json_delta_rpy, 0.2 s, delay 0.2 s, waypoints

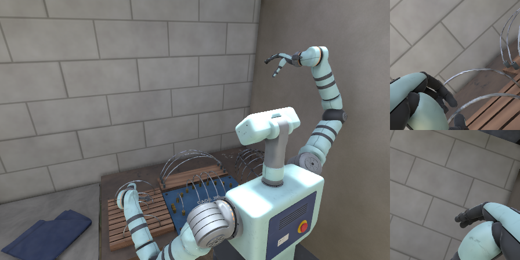R 378 -351 687, 62 35 -70, 78 -28 55, 81, tips 13 -10 103, 18 89 104, 3 90 105. L 568 320 90, 41 -20 -89, -88 18 -44, 6, tips 14 -26 90, 15 -53 91, 6 -37 63. Base. Camera -331 513 827, 78 -48 -40, -53 -85 0

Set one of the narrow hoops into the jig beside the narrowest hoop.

{"right": {"position": {"x": -0.1, "y": -0.3, "z": 0.0}, "rotation": {"roll": -0.4, "pitch": -0.1, "yaw": 0.0}}, "left": {"position": {"x": 1.8, "y": 0.1, "z": -0.4}, "grip": 0.00, "thumb": {"thumb_x": 0.0, "thumb_y": -4.0, "thumb_z": 0.0}, "index": {"index_x": 0.0, "index_y": 5.0, "index_z": 0.0}, "middle": {"middle_x": 0.0, "middle_y": 0.8, "middle_z": -0.8}}, "base": {"forward": 0.3, "left": -1.0, "turn_left": 0.0}}
